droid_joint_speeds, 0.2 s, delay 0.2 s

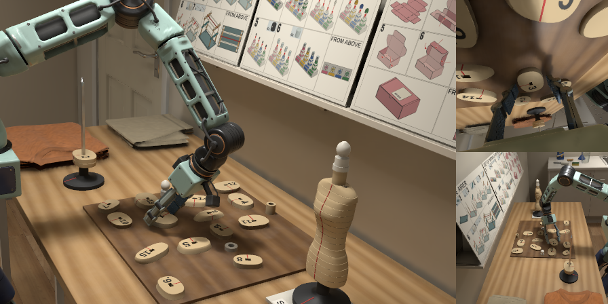R joints 3 61 -32 96 52 74 4, 427 -77 33, -23 54 -81, -92 -39 0, 73. Torso joints 394. Base. Camera -115 -1189 634, 51 79 -33, 85 -52 7

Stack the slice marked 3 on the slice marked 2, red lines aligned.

[0.00, -0.01, 0.00, 0.01, 0.01, -0.01, 0.00, 0.61, 0.000, 0.000, 0.000, 0.00]
